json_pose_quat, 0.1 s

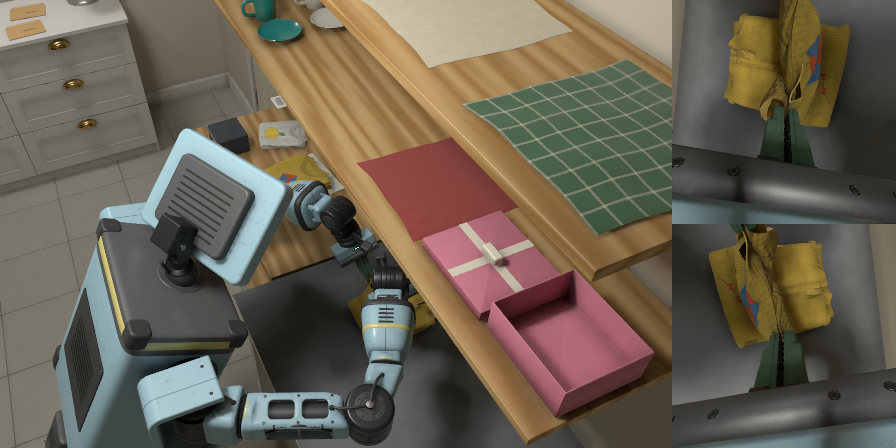R 602 -76 146, 27 31 -91, 96 1 29, 3. L 592 56 129, 27 -31 -91, -96 0 -28, 4. Base. Camera 83 -955 1449, 27 65 -71, 91 -40 -2
{"right": {"position": [0.602, -0.076, 0.146], "rotation": [0.010, -0.672, -0.709, -0.212], "gripper": 0.003}, "left": {"position": [0.592, 0.056, 0.129], "rotation": [0.013, 0.677, -0.706, 0.210], "gripper": 0.004}, "base": [0.000, 0.000, 0.000]}

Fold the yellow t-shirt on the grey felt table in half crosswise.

{"right": {"position": [0.627, -0.076, 0.138], "rotation": [-0.001, -0.672, -0.706, -0.223], "gripper": 0.006}, "left": {"position": [0.613, 0.055, 0.122], "rotation": [0.005, 0.674, -0.705, 0.221], "gripper": 0.000}}
